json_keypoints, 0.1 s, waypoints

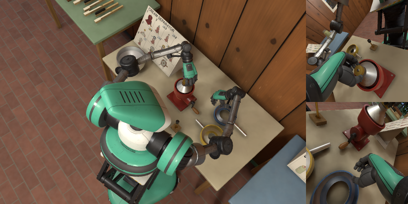R 575 -232 72, -2 -17 -98, 2 98 -17, 21, tips 15 29 124, 21 65 126, 4 65 125, -13 66 122, -28 68 109. L 523 -4 220, 2 -1 -100, 65 76 0, 30, tips 15 -26 124, 21 -71 125, 4 -70 125, -12 -66 121, -27 -68 109. Base. Camera -249 -277 1502, 38 25 -89, 56 -83 1
{"right": {"points": [577.3, -210.9, 189.9, 574.9, -252.1, 75.3, 575.8, -211.3, 68.1], "thumb": [14.8, 28.8, 124.3], "index": [21.3, 65.0, 125.7], "middle": [4.1, 65.3, 125.1], "ring": [-12.5, 66.0, 122.0], "little": [-27.8, 68.0, 109.5]}, "left": {"points": [521.2, -2.8, 339.9, 539.7, 14.8, 220.0, 507.0, -23.3, 219.8], "thumb": [15.0, -25.5, 124.1], "index": [21.4, -71.5, 125.4], "middle": [4.0, -70.0, 124.8], "ring": [-12.4, -66.0, 121.5], "little": [-27.4, -68.2, 109.0]}, "base": [0.0, 0.0, 0.000]}

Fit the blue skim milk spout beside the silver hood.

{"right": {"points": [576.6, -211.2, 190.3, 574.2, -252.3, 75.7, 575.1, -211.4, 68.5], "thumb": [14.6, 28.7, 124.4], "index": [21.3, 65.2, 125.8], "middle": [4.1, 65.4, 125.2], "ring": [-12.6, 65.9, 122.0], "little": [-27.7, 67.9, 109.4]}, "left": {"points": [519.8, -4.7, 339.9, 536.8, 6.0, 220.1, 506.7, -16.7, 219.7], "thumb": [15.0, -25.0, 124.2], "index": [21.3, -71.2, 125.3], "middle": [4.0, -69.8, 124.7], "ring": [-12.5, -66.6, 121.5], "little": [-27.5, -68.4, 109.0]}, "base": [0.0, -0.1, 0.000]}
